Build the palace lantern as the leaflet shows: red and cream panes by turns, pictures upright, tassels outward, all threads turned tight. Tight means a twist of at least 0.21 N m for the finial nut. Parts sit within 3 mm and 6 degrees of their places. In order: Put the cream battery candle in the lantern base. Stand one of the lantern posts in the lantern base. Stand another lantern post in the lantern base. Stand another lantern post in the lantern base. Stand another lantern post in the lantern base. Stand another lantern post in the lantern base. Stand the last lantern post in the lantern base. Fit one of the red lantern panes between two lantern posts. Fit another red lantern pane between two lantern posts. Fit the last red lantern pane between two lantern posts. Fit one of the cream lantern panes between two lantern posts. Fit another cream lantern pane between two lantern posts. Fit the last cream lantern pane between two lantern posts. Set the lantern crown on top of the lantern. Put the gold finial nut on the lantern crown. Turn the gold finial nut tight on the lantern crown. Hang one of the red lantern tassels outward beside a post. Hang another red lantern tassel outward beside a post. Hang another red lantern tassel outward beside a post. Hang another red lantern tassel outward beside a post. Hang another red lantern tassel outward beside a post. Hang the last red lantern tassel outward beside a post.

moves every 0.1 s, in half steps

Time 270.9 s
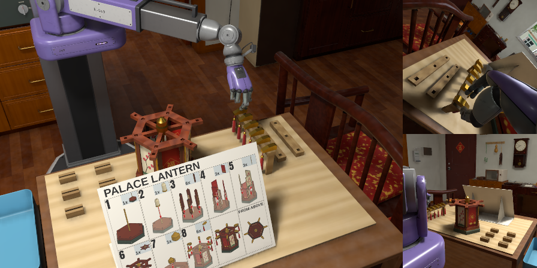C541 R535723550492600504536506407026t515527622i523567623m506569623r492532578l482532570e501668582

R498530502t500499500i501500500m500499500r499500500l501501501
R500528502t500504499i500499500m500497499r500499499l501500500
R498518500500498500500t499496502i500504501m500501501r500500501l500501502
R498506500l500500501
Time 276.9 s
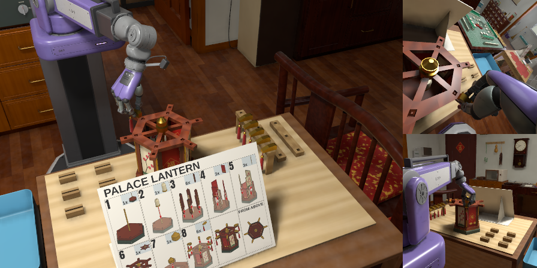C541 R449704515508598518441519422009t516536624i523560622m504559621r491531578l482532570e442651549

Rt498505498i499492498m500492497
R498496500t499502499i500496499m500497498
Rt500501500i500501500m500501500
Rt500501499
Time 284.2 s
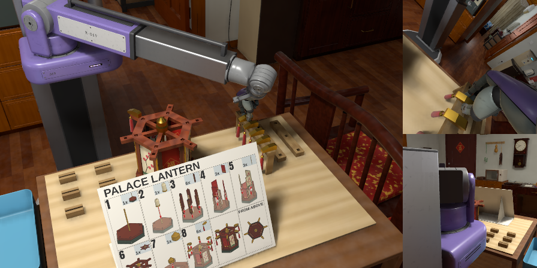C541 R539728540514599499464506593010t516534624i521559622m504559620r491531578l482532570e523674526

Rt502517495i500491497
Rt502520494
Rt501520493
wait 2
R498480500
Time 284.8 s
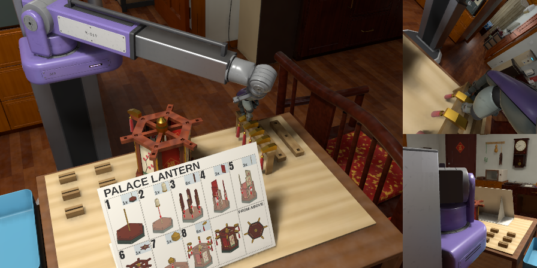C541 R539728539514599499464506593009t516536624i522560622m504559620r491531578l482532570e523674526

R498460500500502500500
R494452496500506500500
R487458491500514498500
R472466476501532488500
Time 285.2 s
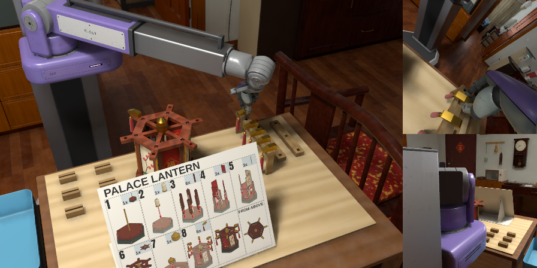C541 R538719538515599498471506595009t516536624i522560622m504559620r491531578l482532570e521667525

R457466461502552478500
R444464450498570472500
R438464447496584472500
R438466447493592481500
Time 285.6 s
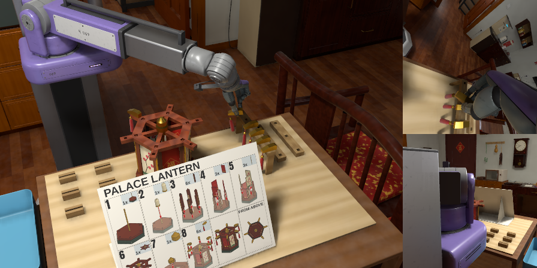C541 R527713527528595485523509597009t516536624i522560622m504559620r491531578l482532570e493661520

R444466450494596498500
R447466452499602510500
R451468454507602515500
R455468457511604515500
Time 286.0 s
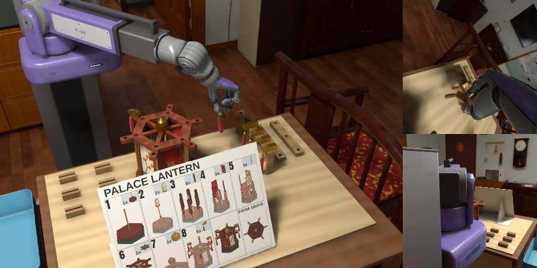C541 R516706517505597474580512559009t516536624i522560622m504559620r491531578l482532570e474655524

R457468459515604515500
R459468463513604511500
R458470467511604509500
R462472473508604507500
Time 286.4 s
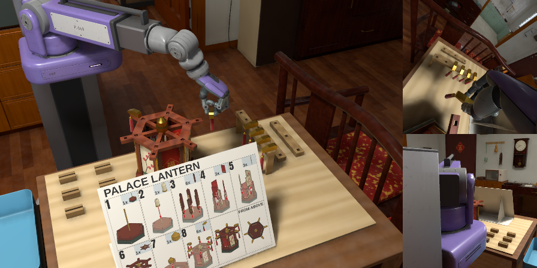C541 R507701510483598490598516491009t516536624i522560622m504559620r491531578l482532570e468649527

R464472475506606504500
R465476481502604504500
R469478488502600504500
R476482494502584504500
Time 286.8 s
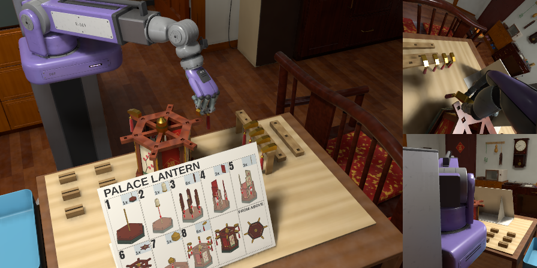C541 R501696507480598508568520429009t516536624i522560622m504559620r491531578l482532570e467645533

R482488499502568504500
R486496501500554504500
R490504501500542502500
R494516502500524502500
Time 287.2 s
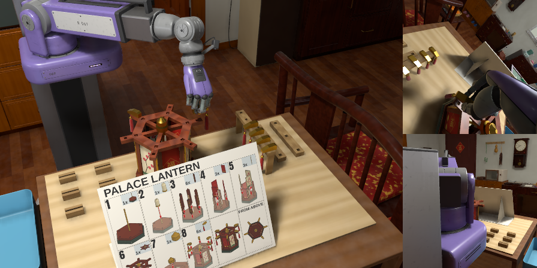C541 R499696507483597515539521410009t516536624i522560622m504559620r491531578l482532570e471644535

R496522502
R498516502
hold
R498500500
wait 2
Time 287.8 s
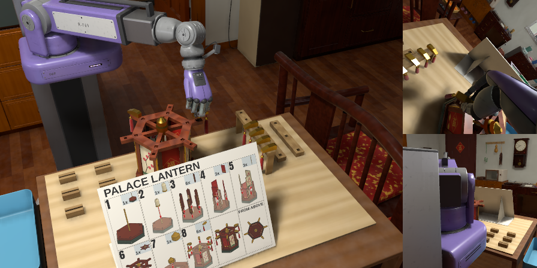C541 R498699508482597515537521410009t516536624i522560622m504559620r491531578l482532570e472647536

hold
R496500500498502500500
R494502502496504500500
R492506503494504500500
R494508502
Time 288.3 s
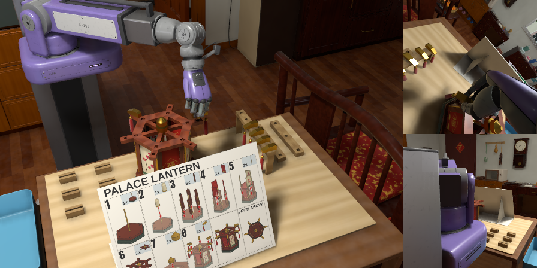C541 R498700508482598513535519408009t516536624i522560622m504559620r491531578l482532570e471648537

R496510500
R498512500
R498510500
R498508500
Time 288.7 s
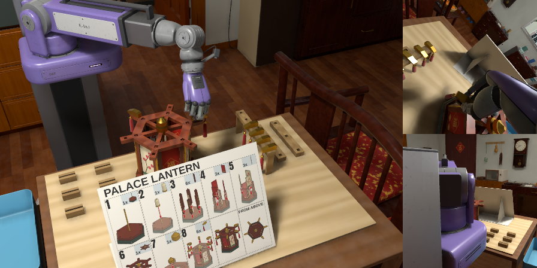C541 R498703508482598513535518408009t516536624i522560622m504559620r491531578l482532570e471650538

R498506500
R498506500
R498504500
hold
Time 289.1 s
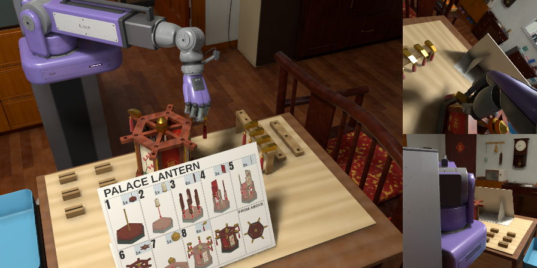C541 R498704508482598513535518408009t515536624i522560622m504559620r491531578l482532570e471651537

hold
Rt499504498i499492498m500493497
R498496502t499502499i500496499m500497499
Rt500501500i500501500m500501500
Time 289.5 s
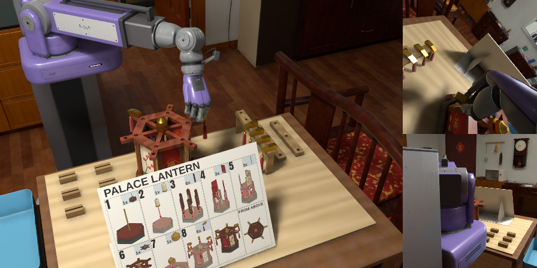C541 R498704508482598513535518408010t515533624i522558622m504558620r491531578l482532570e471651538

Rt500502499
R498498500t500501499i500502500m500502500
R498496500i500501500m500501500
R498482500t500499500i500502500m500502500
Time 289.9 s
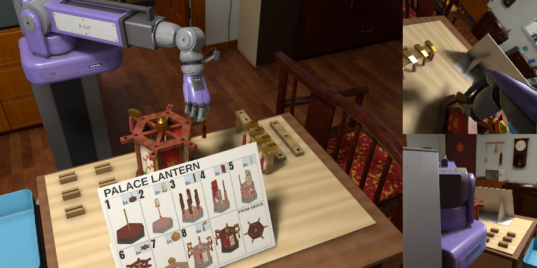C541 R498704508482598513535518408013t515533624i523562622m504561620r491531578l482532570e471651538

R498468500t500495500i500506501m500507501
R502462502t500492499i501509501m501510502
R512466507m502508502
R533480518498500498500t500497499
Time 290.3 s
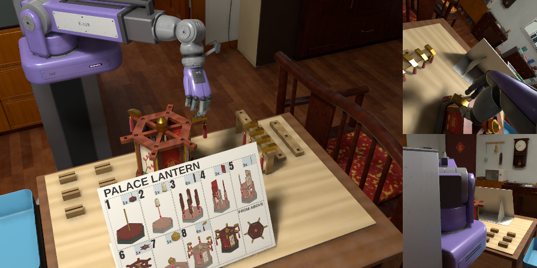C541 R499697508482598513535518408028t515527623i523570623m504570622r491531578l482532570e472646538

R558494530496500496500
R581512542494500494500i500499500m501499500
R595522549492500493500i500498500m501498500
R600532554493500491500
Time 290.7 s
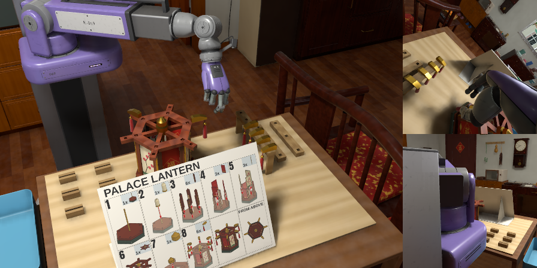C541 R515699516486599509536514408028t515526622i524570623m506570623r491531578l482532570e485648545

R598538553495500492500i500498500m500498500
R595548549495498492500
R591560547495498492500
R571568537
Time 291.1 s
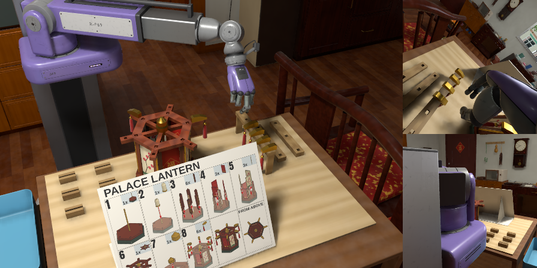C541 R535709526490599505537508407027t515527622i524568623m506568623r491531578l482532570e502657555

R552572528498500496500
R527568516498500496500
R508558507
R498544502
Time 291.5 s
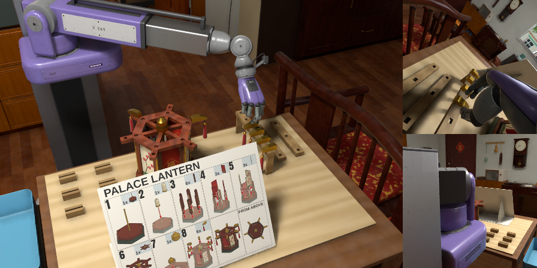C541 R542724530492600503537506407027t515527622i523568623m506568623r491531578l482532570e508669559

R498532500
R498516500
hold
hold
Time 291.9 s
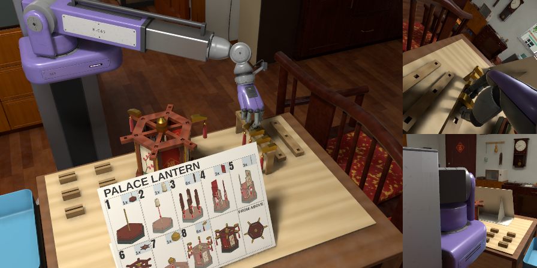C541 R542728530493600503537506407027t515527622i523568623m506568623r491531578l482532570e508673559

hold
Rt501512500i498496500m498496501
Ri498490498m498490497
Rt501512500
Rt501506499i499490497m500490496
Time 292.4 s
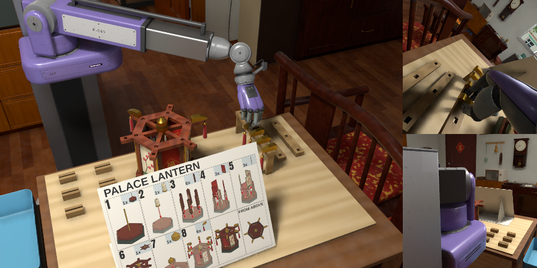C541 R542728530493600503537506407011t516535623i522561622m504561621r491531578l482532570e508673559

Rt501508498i500490497m500491496
Rt501512496m500491495
Rt501514496i500490497m500491496
Rt501517495
Rt500519494
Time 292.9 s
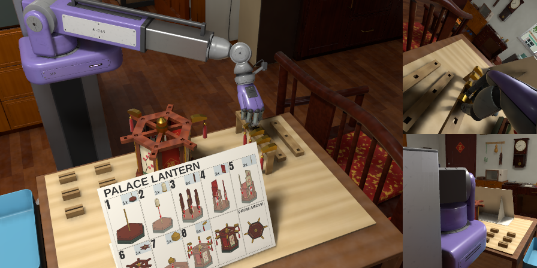C541 R542728530493600503537506407009t516535624i523559622m504559620r491531578l482532570e508673559

Rt500520493
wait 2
R498480500
R498462500
R494456496500498500500
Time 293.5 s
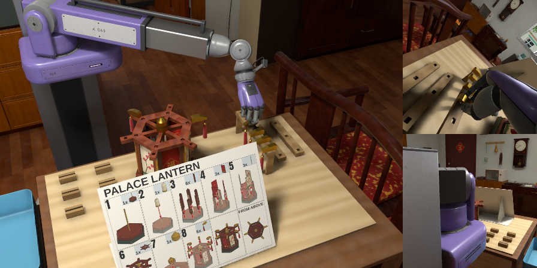C541 R542724530493600503537506407009t515535624i523559622m504559621r491531578l482532570e508670559

R489464487498494502500
R475464464496486502500
R458464443496476504500
R440458421494468504500
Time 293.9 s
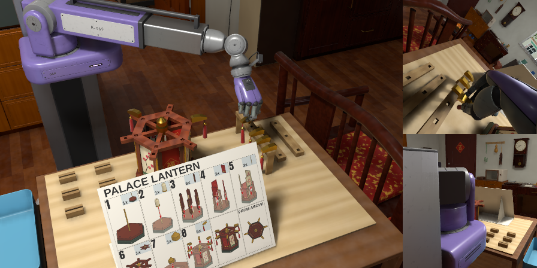C541 R539718525491600501543505410009t515535624i523559622m504559621r491531578l482532570e502664553

R431454409492464503500
R423454404492460503500
R421454402492460505500
R421454404492460503500
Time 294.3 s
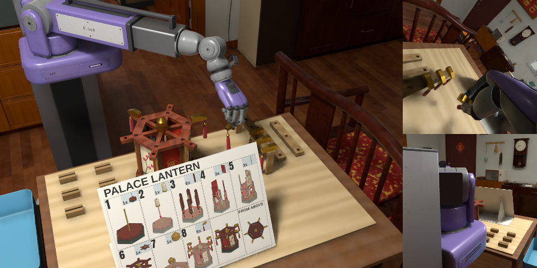C541 R523708504489599493568502427009t515535624i523559622m504559621r491531578l482532570e484657537

R421452406492460503500
R417452408494460504500
R412458409496460504500
R402466417502460506500
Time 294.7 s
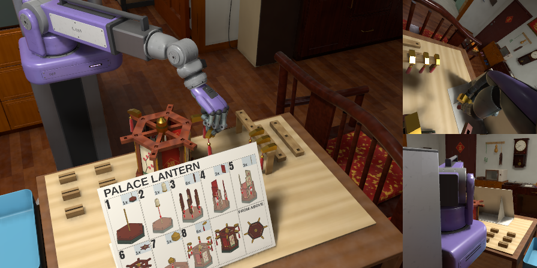C541 R506699484490598485586501449009t515535624i523559622m504559621r491531578l482532570e466650518

R391476426507460509500
R384484441513464511500
R383490455517468513500
R394494470517472513500
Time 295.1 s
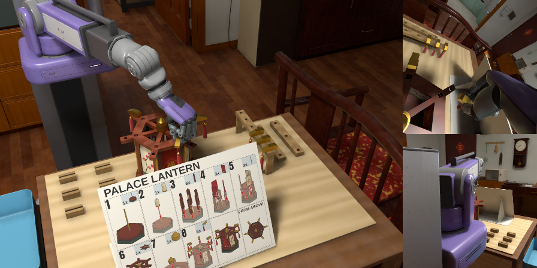C541 R483695472487599490596510474009t515535624i523559622m504559621r491531578l482532570e447645500

R413498480517478513500
R431502489513484513500
R450508494509490513500
R472516500505496508500
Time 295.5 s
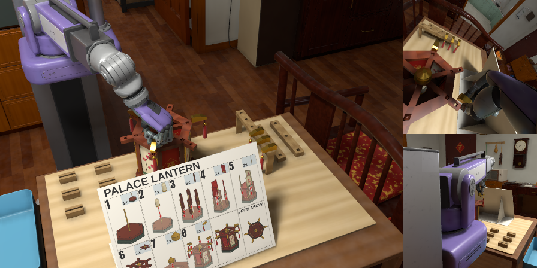C541 R469696469480598497597520488009t515535624i523559622m504559621r491531578l482532570e437644491

R488522499
R496516502
hold
hold
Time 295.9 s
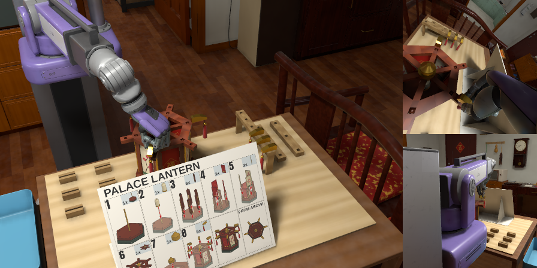C541 R467699469478598498597521488009t515535624i523559622m504559621r491531578l482532570e437646490

hold
R500500502500500498500
R500504504496504494500
R500506506494504494500
R498508506496504496500
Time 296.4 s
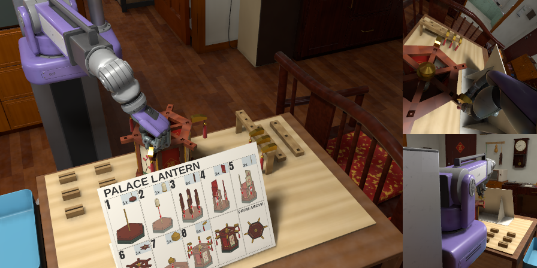C541 R468700469481598497597519486009t515535624i523559622m504559621r491531578l482532570e436648492

R498510504
R498510502
R498508500
R498508500
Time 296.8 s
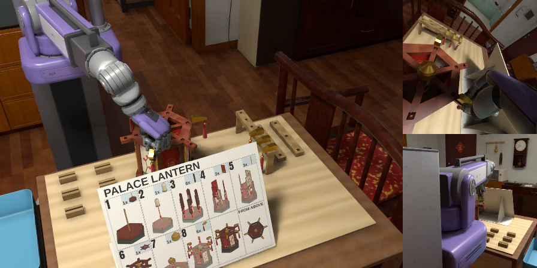C541 R468702470481598497597518485009t515535624i523559622m504559621r491531578l482532570e436650493

R498506500
R498506500
R498504502
R498502502
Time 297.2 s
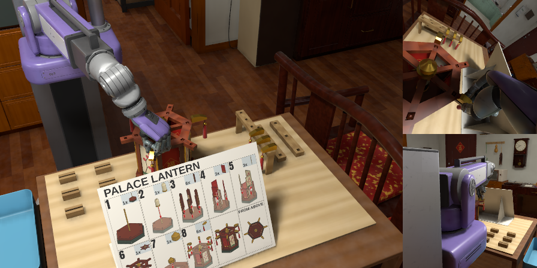C541 R468704470481598496597518485009t515535624i523559622m504559621r491531578l482532570e436651493

hold
hold
Rt499504498i499494498m500494497
R496496500t500501500i500499500m500499500
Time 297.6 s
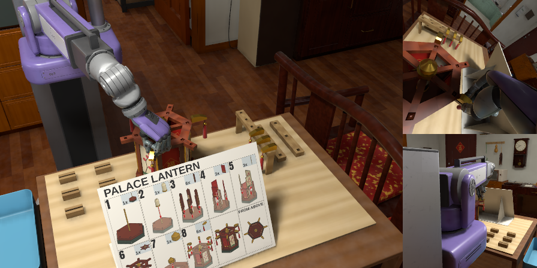C541 R468704470481598496597518485009t515535624i523559622m504559621r491531578l482532570e436651493

Rt500500499i500501500m500501500
Rt500501499
R498498502t500501500i500502500m500502500
R498496502t500499500
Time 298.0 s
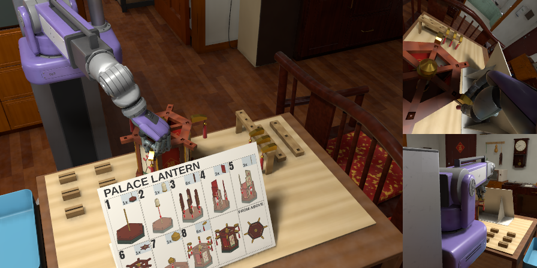C541 R468704470481598496597518485013t515533624i523561622m503560621r491531578l482532570e436651493

R498482502t500497500i500504500m500504500
R498466500t500493499i500509501m501509501
R502462502t500493498i501510501
R512470507500504498500t500496499m502506502
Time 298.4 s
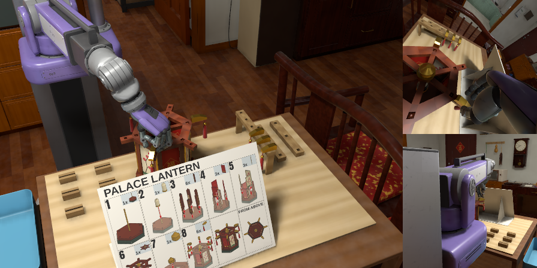C541 R468700470482598496597518485023t515529624i523566622m504566621r491531578l482532570e436647493

R535482519500516498500t500499499m502502501
R558492530500526496500i500500501
R581502544498536496500i500499500m501499500
R596510553498542496500i500498500m501498500
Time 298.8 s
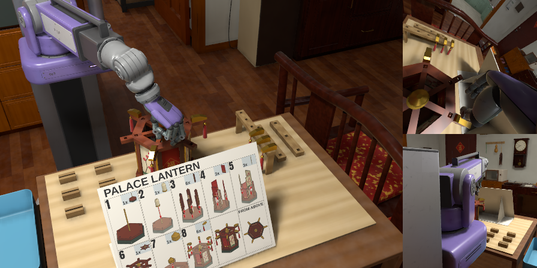C541 R477697474483598499595516473029t515527622i524571623m506570623r491531578l482532570e445646500

R606514560498544494500i500497500
R608518562496544494500
R606520564496544494500
R604522564496544494500
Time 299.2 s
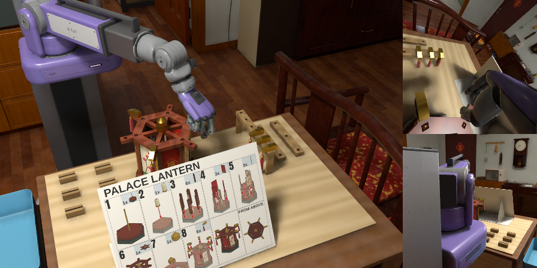C541 R502701488486599503580513441027t515527622i524568623m507568623r491531578l482532570e465649516

R602524564496542496500
R601528566496540496500
R601530568496538496500
R599534571496536496500
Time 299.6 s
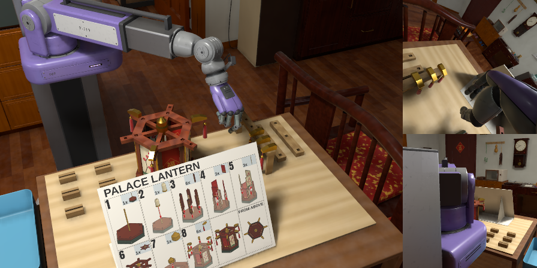C541 R523707501489599504559509420027t515527622i524568623m507568623r491531578l482532570e487655531

R593538571496534496500
R587542573496530496500
R571546565498524498500
R554546554498516498500
